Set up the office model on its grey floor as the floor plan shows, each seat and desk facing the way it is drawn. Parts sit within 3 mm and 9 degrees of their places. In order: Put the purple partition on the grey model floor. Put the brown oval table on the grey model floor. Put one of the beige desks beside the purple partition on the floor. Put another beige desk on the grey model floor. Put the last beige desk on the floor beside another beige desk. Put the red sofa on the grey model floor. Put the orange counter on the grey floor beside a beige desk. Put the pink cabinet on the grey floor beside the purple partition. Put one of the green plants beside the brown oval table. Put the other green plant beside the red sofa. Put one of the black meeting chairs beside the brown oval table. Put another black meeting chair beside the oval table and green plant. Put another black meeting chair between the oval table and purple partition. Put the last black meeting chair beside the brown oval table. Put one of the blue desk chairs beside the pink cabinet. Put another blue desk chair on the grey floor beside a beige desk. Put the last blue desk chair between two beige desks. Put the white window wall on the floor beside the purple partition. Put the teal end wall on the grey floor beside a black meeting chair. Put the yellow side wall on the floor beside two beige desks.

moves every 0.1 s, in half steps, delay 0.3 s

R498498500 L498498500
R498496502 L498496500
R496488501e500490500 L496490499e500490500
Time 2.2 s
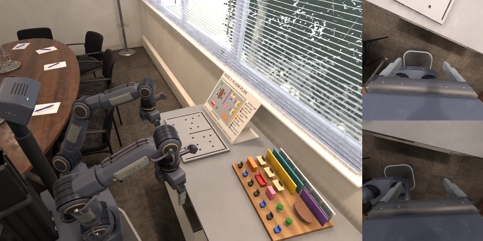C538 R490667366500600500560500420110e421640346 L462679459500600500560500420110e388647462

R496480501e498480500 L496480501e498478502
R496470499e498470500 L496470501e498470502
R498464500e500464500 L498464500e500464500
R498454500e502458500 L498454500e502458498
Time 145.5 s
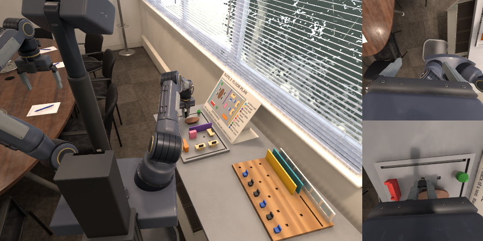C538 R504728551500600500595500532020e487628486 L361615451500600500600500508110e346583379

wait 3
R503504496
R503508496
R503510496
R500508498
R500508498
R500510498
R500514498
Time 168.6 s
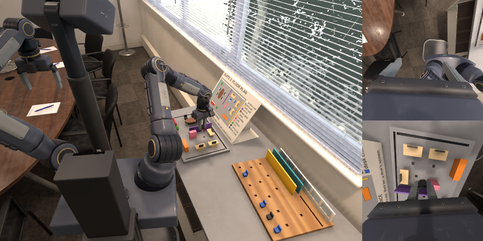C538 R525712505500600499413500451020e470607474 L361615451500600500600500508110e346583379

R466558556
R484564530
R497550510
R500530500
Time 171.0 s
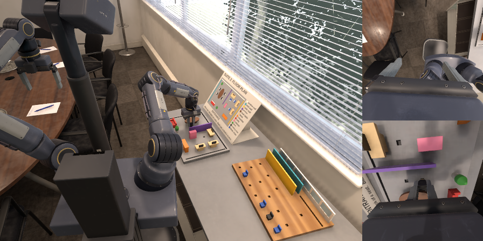C538 R511729528500600499405500467020e462629484 L361615451500600500600500508110e346583379

R500516498
R500510498
R500504498
hold
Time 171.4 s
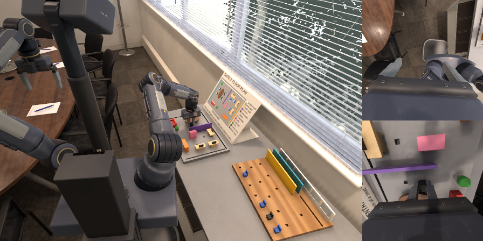C538 R512732529500600500405500467020e463630484 L361615451500600500600500508110e346583379

hold
R500500498500502500514
hold
hold
hold
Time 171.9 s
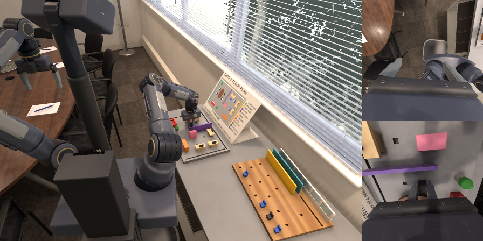C538 R511733528500600500405500468020e463631485 L361615451500600500600500508110e346583379

hold
hold
hold
hold
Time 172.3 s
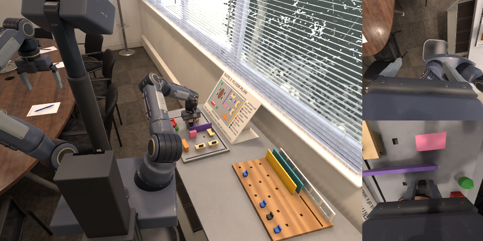C538 R511733528500600499405500468034e463631485 L361615451500600500600500508110e346583379

R502480498e496494497
R503458496e491480491
R506434489e494458483
R514422472500498500500e497446477
R533446434500496500500e505444476
R552478402500490500500e521448481
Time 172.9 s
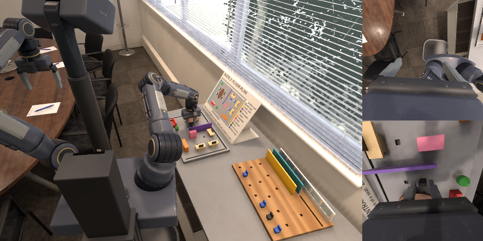C538 R512727528500600500405500468034e462626483 L361615451500600500600500508110e346583379

R560494387500480502500e537452483
R560498383500472502500
R563500379500466500500
R563500381498462498500
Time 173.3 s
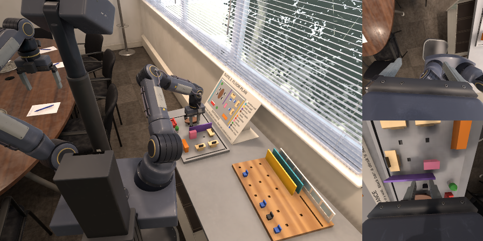C538 R520718512500600500407500463034e466614478 L361615451500600500600500508110e346583379

R560500383498460500500
R558498387500460500500e582464473
R563498381500458500500
R562498383498458500500
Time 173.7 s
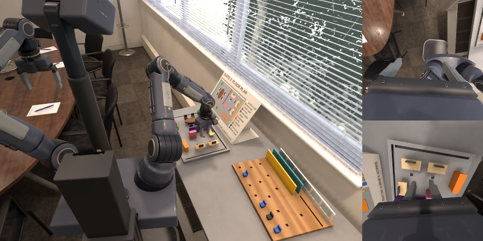C538 R533718487500600500420500440034e481603472 L361615451500600500600500508110e346583379

R560500385498460500500
R558500385500460500500
R560498387500460500500
R560498385500460500500
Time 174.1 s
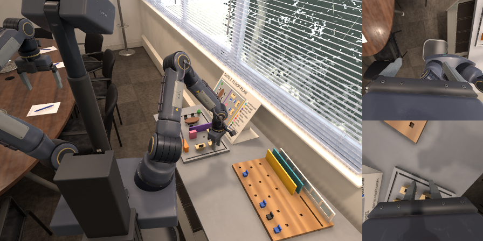C538 R547718462500600500442500419034e503596463 L361615451500600500600500508110e346583379

R560498383500460498500e577500442
R560498383498460498500e570506445
R558500385498460500500e568512445
R561500381500460500500e566518444
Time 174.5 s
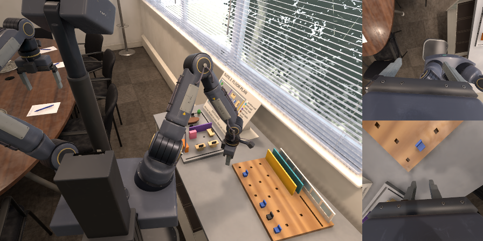C538 R560718437500600500469500405034e522594449 L361615451500600500600500508110e346583379

R560498383500460500500
R558498385500462500500
R558500385498466500500
R558500383498472500500
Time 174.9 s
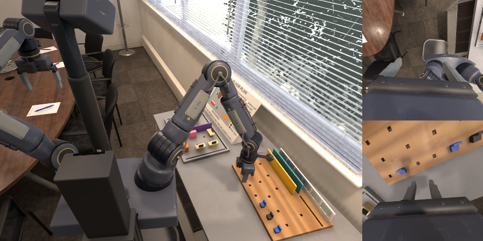C538 R573718411500600500498500400034e536598437 L361615451500600500600500509110e346583379

R553504394500484498500
R544510413500492498500
R525520449
R511526475
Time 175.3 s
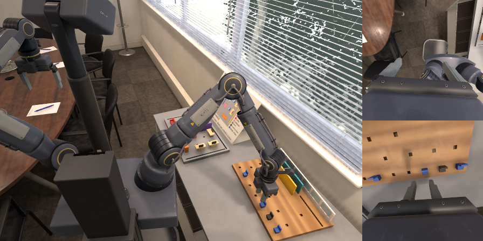C538 R586718387500600500522500402034e548606425 L361615450500600500600500508110e346583379

R501518494
hold
hold
hold
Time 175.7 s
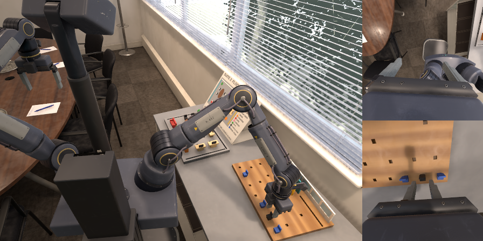C538 R591723377500600500524500403034e554612421 L361615450500600500600500508110e346583379

hold
hold
R498498502
R496498501
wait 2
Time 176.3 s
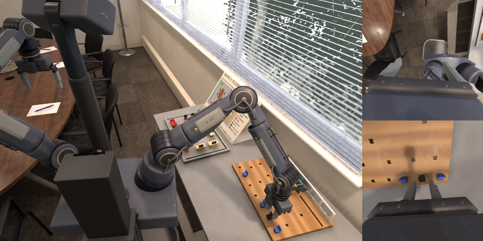C538 R591723377500600500524500403034e553612421 L361615450500600500600500508110e346583379

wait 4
R500512500e507514505
R500526500
R498536500
R498538500
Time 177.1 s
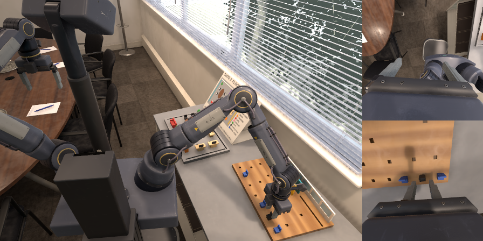C538 R591723377500600500523500403034e553611421 L361615450500600500600500508110e346583379

R498532500
R500522500
R500510500
hold
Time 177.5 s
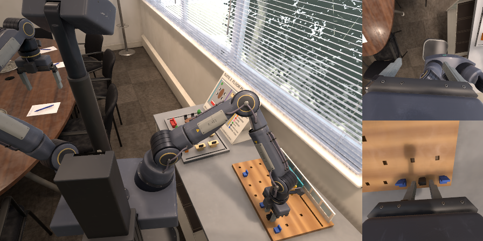C538 R591730377500600500523500403034e556617421 L361615450500600500600500508110e346583379

hold
hold
R498498500500500500466
hold
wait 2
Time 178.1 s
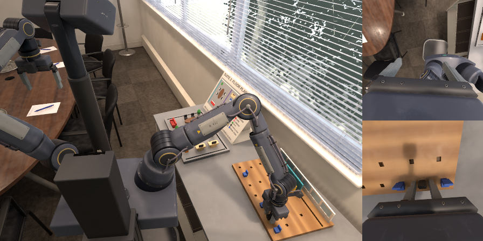C538 R591733377500600500524500403034e558619421 L361615450500600500600500508110e346583379

hold
hold
hold
R498496500
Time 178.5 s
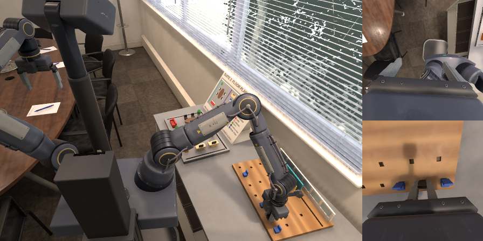C538 R591733377500600500524500403020e557619421 L361615450500600500600500508110e346583379

R498488500
R498474500
R498450502
R497420506
R490414531500502500500
R476432571
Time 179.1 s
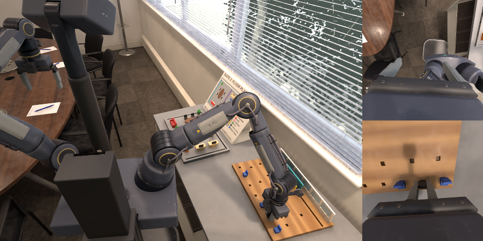C538 R591731377500600500523500403020e556617421 L361615450500600500600500508110e346583379

R466456602500508500500e438444552
R462480616500518502500
R462496620500528502500
R462500620500534500500
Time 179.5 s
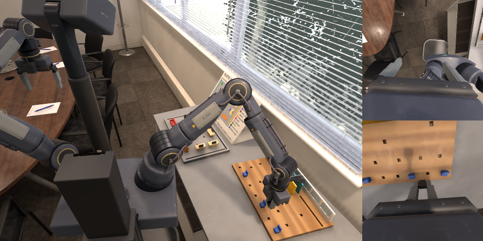C538 R588715385501600500523500403020e546604426 L361615450500600500600500509110e346583379

R459500622502538500500
R459500622502540500500e444490559
R460500620500540500500
R457498621500538500500
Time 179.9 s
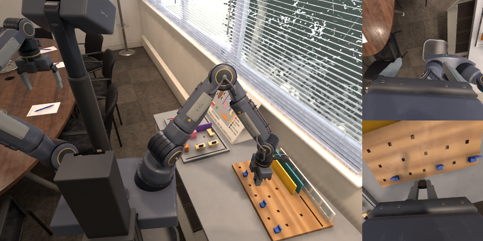C538 R579712414500600500500500400020e531595440 L361615451500600500600500508110e346583379

R456498617502538500500
R454500617502540500500
R452500619500540500500e427518565
R450498616500540500500e423524564
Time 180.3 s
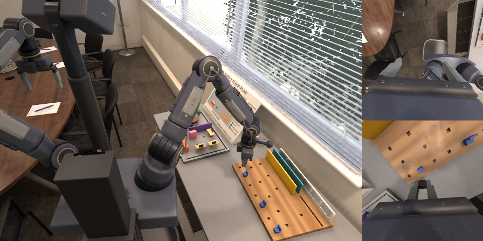C538 R570712440500600499471499404020e518595453 L361615451500600500600500508110e346583379

R446498614502540500500e422524554
R445500610502540500500
R443500609500538500500
R441498607500538500500
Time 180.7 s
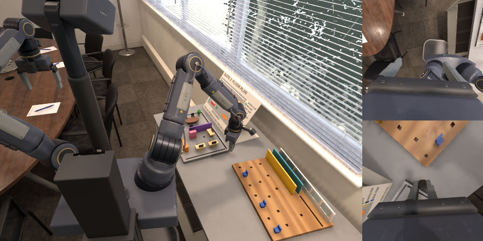C538 R561712463500600499447499415020e505598464 L361615451500600500600500508110e346583379

R439498609502540500500
R439500611502540500500
R437500610502540500500e435548530
R437498607500536500500
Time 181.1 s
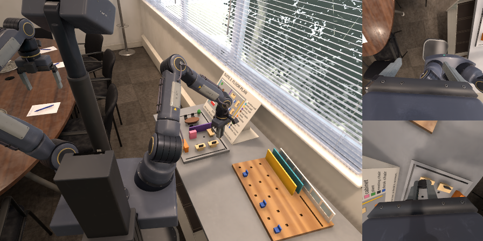C538 R547712490500600499423499437020e485607475 L361615451500600500600500508110e346583379

R437504608500530500500
R441514605502520500500
R452534588502512500500
R468558558502506500500
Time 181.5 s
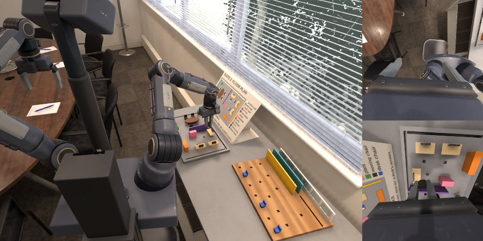C538 R535712512500600499409500458020e475615480 L361615451500600500600500508110e346583379

R484564530e499554520
R497548510
R500528500
hold
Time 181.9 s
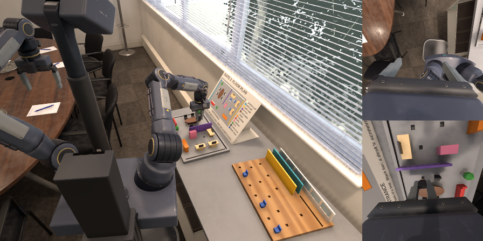C538 R523722532500600499405500468020e471629486 L361615451500600500600500508110e346583379

hold
R502498498
hold
hold
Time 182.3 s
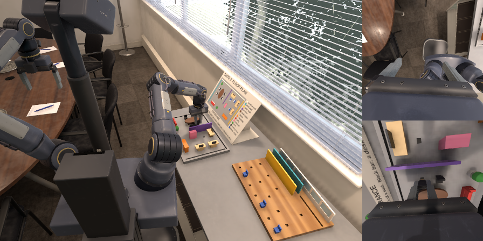C538 R523727532500600500405500468020e472632487 L361615451500600500600500508110e346583379

hold
R503498496
hold
hold
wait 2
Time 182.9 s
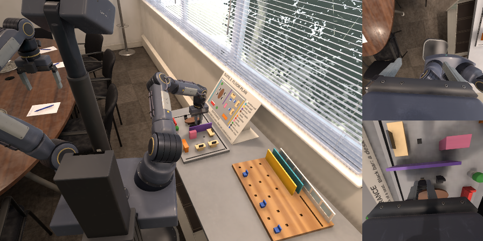C538 R523727532500600500405500468020e472632487 L361615451500600500600500508110e346583379

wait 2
R498504500
R498510500
R500510500
R500508500
R500510498
R500512498
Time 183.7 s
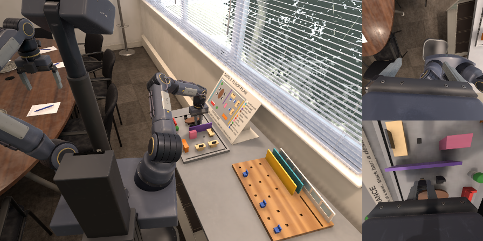C538 R523729532500600500405500468020e472633487 L361615451500600500600500508110e346583379

R500516498
R500516498
R500510498
hold
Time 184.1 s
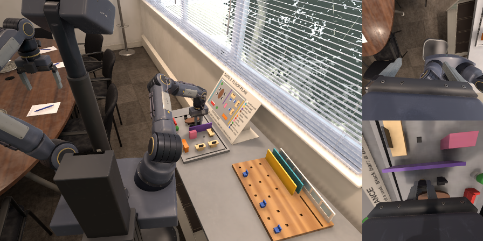C538 R523731533500600500405500468020e472634487 L361615451500600500600500508110e346583379

hold
R500500498500500500514
hold
hold
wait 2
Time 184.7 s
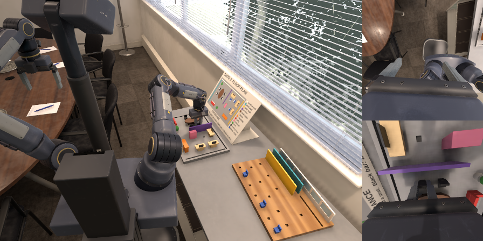C538 R523733532500600500405500468020e473635488 L361615451500600500600500508110e346583379

hold
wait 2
R500480498
R503458496
R508430487
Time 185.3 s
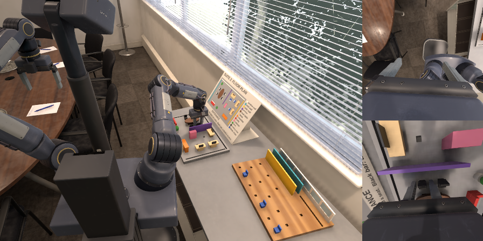C538 R523734532500600499405500468034e473635488 L361615451500600500600500508110e346583379

R514416470500498500500e493442479
R533430436500490500500e501438476
R551460404500480500500e517442476
R561484389500462500500e535444477
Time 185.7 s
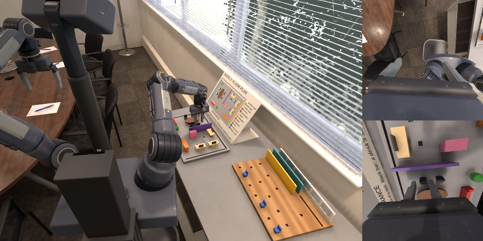C538 R525720529500600500406500467034e471626484 L361615451500600500600500508110e346583379

R562494383500446500500e550446474
R562498385498440500500
R564500384498438500500
R562500385500438500500
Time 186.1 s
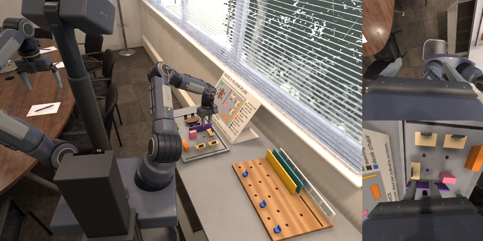C538 R537715507500600500418500443034e478613479 L361615451500600500600500508110e346583379

R562498383500438500500
R560498387498438500500
R562500385498436500500e583472453
R562500387500438500500e582478449
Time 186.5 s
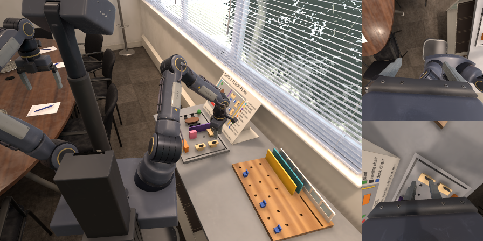C538 R551715482500600500451500413034e496602470 L361615451500600500600500508110e346583379

R562498383500438500500
R560498385500442500500
R560502387500450500500
R552516400500466500500
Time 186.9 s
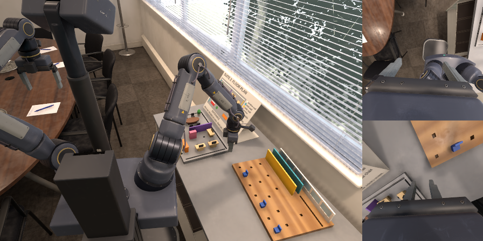C538 R563715460500600500491500400034e510597461 L361615451500600500600500508110e346582379

R543528419498484500500
R527534451
R509532481
R498518498
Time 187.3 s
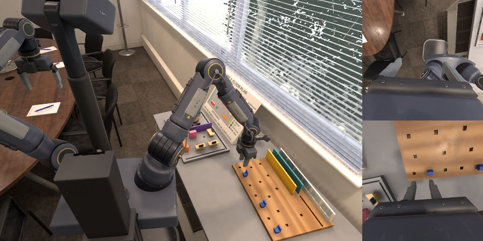C538 R575718438500600500522501402034e526597448 L361615450500600500600500508110e346583379

hold
hold
hold
hold
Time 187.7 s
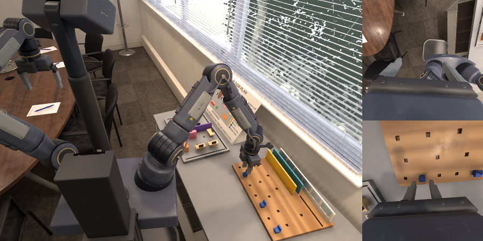C538 R577723433500600500523500403034e533601447 L361615451500600500600500508110e346583379

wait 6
R498512500
R498526500
R498534498e517526510
R498538500e519528509
R500532498e518522504
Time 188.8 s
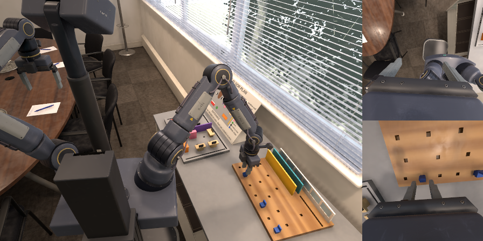C538 R577726434500600499523499403034e534603448 L361615451500600500600500508110e346583379

R500520498e512514502
R498510498e506508501
Re502502500
hold
